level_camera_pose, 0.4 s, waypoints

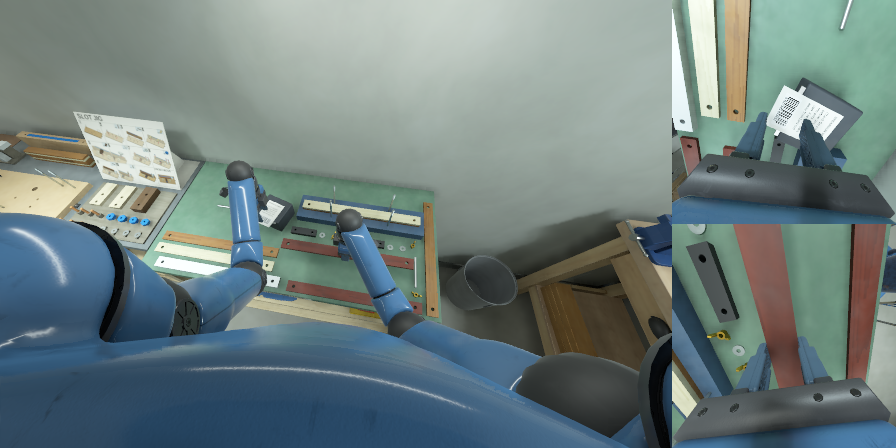R 38 774 332, 0 100 0, -17 0 -98, 39. L -290 728 475, 0 100 0, 17 0 99, 46. Base. Camera 854, 0 86 51, 100 0 0
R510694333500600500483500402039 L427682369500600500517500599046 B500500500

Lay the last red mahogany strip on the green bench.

R508709328500600500484500401053 L436681372500600500517500599046
